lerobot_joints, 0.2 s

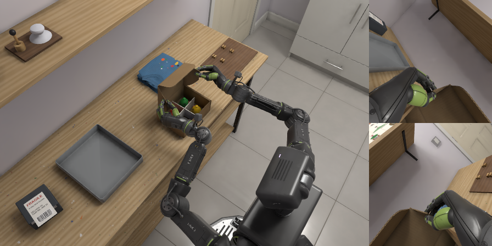R joints 38 65 -25 106 17 -33 143, 618 -372 995, 81 58 0, 58 -81 0, 0, tips 15 39 124, 23 52 125, 5 52 124, -10 42 56, -22 42 51. L joints 68 -8 -65 82 -24 -82 158, 619 -141 997, 81 -58 0, -58 -81 0, 0, tips 15 -39 124, 24 -52 125, 5 -53 124, -10 -42 56, -22 -42 51. Torso joints 233. Base. Camera 83 477 2015, 33 -47 -82, -80 -61 3
{"right_j1.pos": 37.5, "right_j2.pos": 65.1, "right_j3.pos": -24.8, "right_j4.pos": 105.7, "right_j5.pos": 16.5, "right_j6.pos": -33.3, "right_j7.pos": 142.6, "right_grip.pos": 0, "right_thumb_x.pos": 15.3, "right_thumb_y.pos": 38.9, "right_thumb_z.pos": 124.0, "right_index_x.pos": 22.9, "right_index_y.pos": 52.0, "right_index_z.pos": 125.2, "right_middle_x.pos": 5.2, "right_middle_y.pos": 52.3, "right_middle_z.pos": 124.1, "right_ring_x.pos": -10.0, "right_ring_y.pos": 42.3, "right_ring_z.pos": 56.0, "right_little_x.pos": -21.9, "right_little_y.pos": 41.8, "right_little_z.pos": 50.7, "left_j1.pos": 68.1, "left_j2.pos": -8.2, "left_j3.pos": -65.5, "left_j4.pos": 81.7, "left_j5.pos": -24.0, "left_j6.pos": -81.9, "left_j7.pos": 158.0, "left_grip.pos": 0, "left_thumb_x.pos": 14.7, "left_thumb_y.pos": -39.4, "left_thumb_z.pos": 124.2, "left_index_x.pos": 23.8, "left_index_y.pos": -52.2, "left_index_z.pos": 124.7, "left_middle_x.pos": 5.2, "left_middle_y.pos": -52.9, "left_middle_z.pos": 123.9, "left_ring_x.pos": -10.0, "left_ring_y.pos": -42.1, "left_ring_z.pos": 56.1, "left_little_x.pos": -21.8, "left_little_y.pos": -42.1, "left_little_z.pos": 50.8, "t1.pos": 232.8, "forward.pos": 0.0, "left.pos": 0.0, "turn_left.pos": 0.0}

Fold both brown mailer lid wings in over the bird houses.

{"right_j1.pos": 37.5, "right_j2.pos": 57.6, "right_j3.pos": -23.5, "right_j4.pos": 111.4, "right_j5.pos": 5.4, "right_j6.pos": -49.1, "right_j7.pos": 145.4, "right_grip.pos": 0, "right_thumb_x.pos": 15.3, "right_thumb_y.pos": 57.3, "right_thumb_z.pos": 115.9, "right_index_x.pos": 20.7, "right_index_y.pos": 41.8, "right_index_z.pos": 120.9, "right_middle_x.pos": 5.1, "right_middle_y.pos": 43.7, "right_middle_z.pos": 119.7, "right_ring_x.pos": -10.0, "right_ring_y.pos": 43.3, "right_ring_z.pos": 56.0, "right_little_x.pos": -21.5, "right_little_y.pos": 41.8, "right_little_z.pos": 50.6, "left_j1.pos": 72.5, "left_j2.pos": -15.6, "left_j3.pos": -69.8, "left_j4.pos": 71.8, "left_j5.pos": -24.5, "left_j6.pos": -89.7, "left_j7.pos": 163.1, "left_grip.pos": 0, "left_thumb_x.pos": 17.1, "left_thumb_y.pos": -58.5, "left_thumb_z.pos": 116.6, "left_index_x.pos": 21.3, "left_index_y.pos": -42.6, "left_index_z.pos": 120.7, "left_middle_x.pos": 5.2, "left_middle_y.pos": -45.9, "left_middle_z.pos": 120.9, "left_ring_x.pos": -10.1, "left_ring_y.pos": -42.3, "left_ring_z.pos": 56.0, "left_little_x.pos": -21.1, "left_little_y.pos": -41.4, "left_little_z.pos": 51.4, "t1.pos": 232.4, "forward.pos": 0.0, "left.pos": -0.1, "turn_left.pos": 0.0}
